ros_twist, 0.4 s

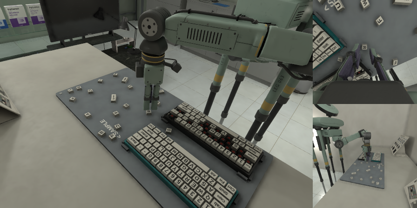R 647 -46 60, 0 0 -100, -47 -88 0, 26. Camera 949 334 440, -51 -59 -62, -79 60 8

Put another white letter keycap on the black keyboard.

twist: {linear: {x: 0.002, y: 0.001, z: -0.009}, angular: {x: 0.01, y: 0.01, z: 0.00}}
gripper: {position: 0.026}
